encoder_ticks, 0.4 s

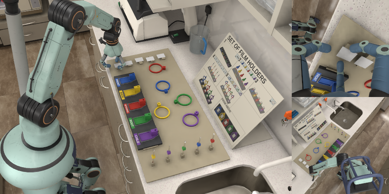R joints -44 23 104 -10 47 50, 333 331 18, 0 -1 -100, 100 0 0, 45, tips 0 -30 133, 26 15 132, -26 15 132. Torso joints 225. Base. Camera 145 -868 1086, 19 65 -74, 96 -29 -1
1551,2311,3229,1940,2580,2614,45,0,-30,133,26,15,132,-26,15,132,225,0,0,2048

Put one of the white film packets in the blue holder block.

1552,2315,3233,1937,2568,2619,26,0,-17,132,16,9,133,-16,10,133,225,0,0,2048
